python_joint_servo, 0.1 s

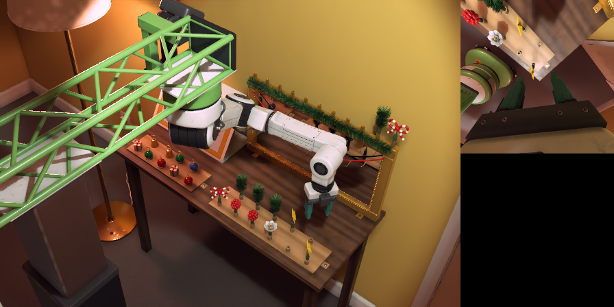R joints -27 59 101 106 -58 -90 43, 638 -220 235, 0 0 -100, 81 -59 0, 53. Torso joints 596. Base. Camera -389 -743 1545, 55 48 -69, 65 -76 0
arm.servo_j([-0.467, 1.038, 1.757, 1.858, -1.007, -1.565, 0.755])
arm.gripper.move(0.053)
torso.move(0.596)
base.move(0.000, 0.000, 0.000)

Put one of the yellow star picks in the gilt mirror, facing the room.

arm.servo_j([-0.449, 0.982, 1.850, 1.825, -0.936, -1.493, 0.781])
torso.move(0.597)
